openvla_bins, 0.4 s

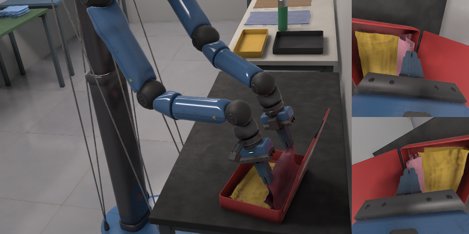R 272 182 1276, 43 86 27, -76 18 63, 2. L 371 88 1425, 43 86 27, 76 -18 -63, 2. Base. Camera 923, -11 -87 -48

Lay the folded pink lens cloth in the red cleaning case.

97 158 168 149 108 159 1 96 157 168 150 108 159 0 128 128 128
